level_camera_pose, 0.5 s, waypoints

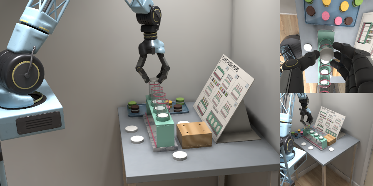R 39 541 1757, 4 100 0, 99 -4 10, 40, tips 0 -31 176, 30 25 177, 0 32 179, -30 24 177. Base. Camera 761, -1 33 94, 100 4 0
R510635689504600500599496510040t500500500i500500500m500500500r500500500 B500500500

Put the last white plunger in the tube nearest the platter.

R510636689504600500599496510049t500495500i500505500m500505500r500505500
